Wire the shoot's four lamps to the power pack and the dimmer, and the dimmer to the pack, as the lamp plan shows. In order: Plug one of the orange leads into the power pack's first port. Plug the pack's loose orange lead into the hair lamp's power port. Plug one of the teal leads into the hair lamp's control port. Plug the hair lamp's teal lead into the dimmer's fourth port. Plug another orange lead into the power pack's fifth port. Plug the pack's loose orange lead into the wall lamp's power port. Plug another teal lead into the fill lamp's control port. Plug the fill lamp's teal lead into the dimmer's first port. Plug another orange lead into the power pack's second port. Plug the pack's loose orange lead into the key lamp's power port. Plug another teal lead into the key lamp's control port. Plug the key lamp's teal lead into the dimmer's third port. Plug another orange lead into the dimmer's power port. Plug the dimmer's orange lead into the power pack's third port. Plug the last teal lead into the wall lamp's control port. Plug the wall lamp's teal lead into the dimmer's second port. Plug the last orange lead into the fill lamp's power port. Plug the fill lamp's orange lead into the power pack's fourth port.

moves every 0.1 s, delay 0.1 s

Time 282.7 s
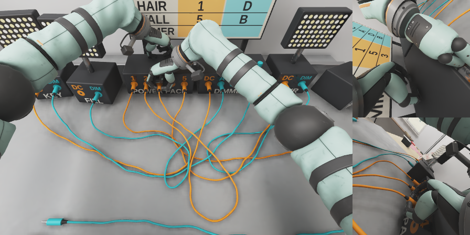C552 R487592349486599498402486512000t516530589i516548592m505537552e560566294 L487580377492594533403501474009t515476590i515445591m505464562e431545296 E500534

R499499498500500500500t499500500i500499500 L500496498500500500500
Rt500499500i500501500 L501496498i498489503
Rt500499500 Li499495501
R500498498t500498499i500501499 Li500498500
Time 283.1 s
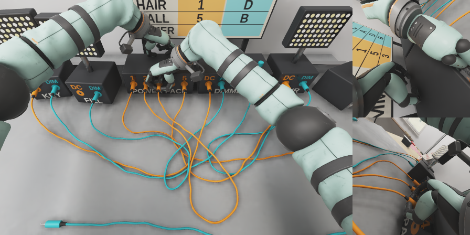C552 R486592347486599499402486512002t515528590i515549593m505537553e561566293 L487579375492594533403501474015t514477590i513436595m505464562e429544295 E500534

Ri500502499 Li500501499
Rt500495500i500506499m500500503 Li501506498
Rt499496501i499506499m500499505 Li501508497
Rt499499501i499503499m500499509
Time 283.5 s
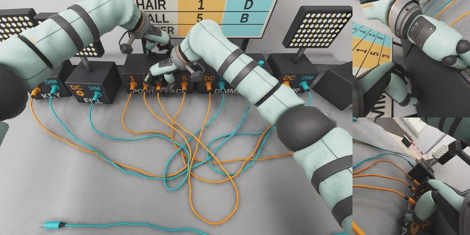C552 R486591347486599498402486512006t515526589i515552592m505537553e561566292 L487579374492594533403500474015t514478590i513437594m505464562e429544294 E500534

R500499499i499500500m500500508
Rm500501507 Li500502499
R500497498i500499500m500501506 L499498498
R500490496m500501504 L499493496
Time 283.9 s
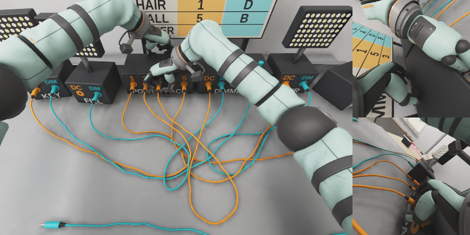C552 R486592347486599498402486512008t514524590i514555592m505536562e561566292 L487578374492594533403500474012t514477590i514443592m505464562e429544294 E500534

R501482492m500501503 L500486494501500500500
R501476480m500501499 L503480492501498501500
R503474469500503500500m500500497 L508476489502497501500e501484500
R516480466499514499500m500500497 L516471485503495501500
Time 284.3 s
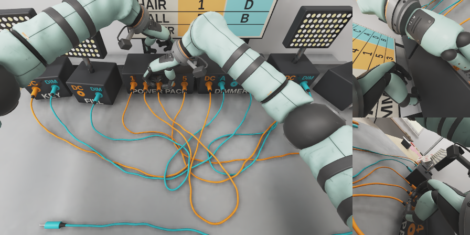C552 R487585342486599498402486512008t514525590i514555591m505537566e565564292 L488573373491594534404500473011t514477590i514443591m505464562e428541294 E500534

R530488466498525498500t500498500i500501500 L522467482504492502500t500498500i500502500
R540495472497531497500m500499499 L526467482505491503500i500503499
R544500479497534497500 L527467482505491503500t501492497i502509496m500500498
R544502482497536497500 L527467482505491503500t500499500i500502500m500499500
